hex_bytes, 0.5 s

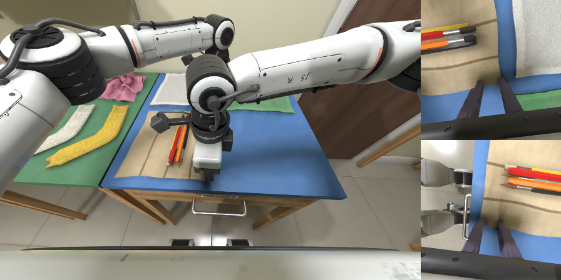R -2 365 180, 0 100 0, 7 0 100, 29. L 18 365 404, 0 100 0, 8 0 100, 36. Base. Head 0 52. Camera 1178, 0 78 62, 100 0 0

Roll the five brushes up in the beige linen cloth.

80083E8017FC806800DB18077C3814800800800CDE800800800800800
